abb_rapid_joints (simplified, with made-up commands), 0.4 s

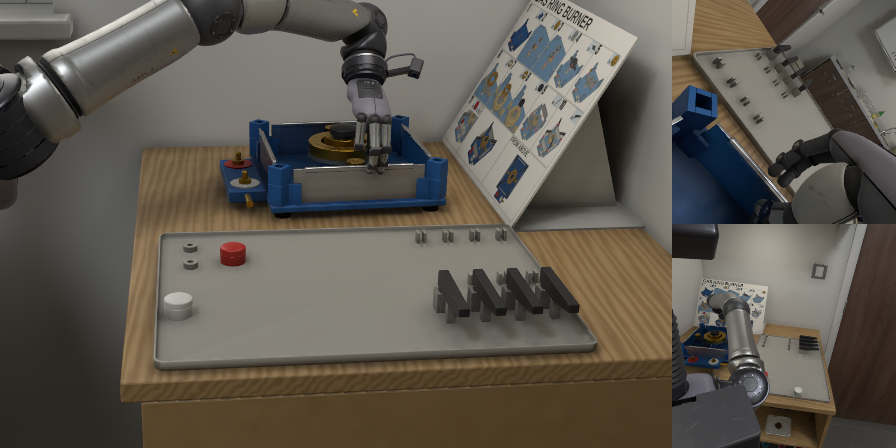R joints 121 8 20 51 -52 -104 129, 555 -248 74, -10 -4 -99, -48 -87 8, 21, tips 12 23 104, 20 56 106, 6 57 105, -8 34 55. Torso joints 669. Base. Camera -393 -1390 549, 57 74 -36, 79 -61 2
MoveAbsJ [120.8,8.5,20.1,50.9,-52.1,-103.5,128.8], v10, fine, tool0;
g_MoveTo 21.2;
Set_thumb [12.5,22.6,104.4];
Set_index [20.3,56.1,105.5];
Set_middle [5.6,56.7,104.9];
Set_ring [-8.2,33.9,54.8];
Set_torso [668.7];
Set_base [0.0,0.0,0.0];

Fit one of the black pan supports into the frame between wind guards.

MoveAbsJ [128.6,12.6,18.1,56.7,-56.4,-100.0,118.4], v150, fine, tool0;
g_MoveTo 24.9;
Set_thumb [12.6,20.2,104.4];
Set_index [20.3,57.9,105.5];
Set_middle [5.6,58.5,104.9];
Set_ring [-8.2,33.9,54.9];
Set_base [0.2,-0.1,0.0];
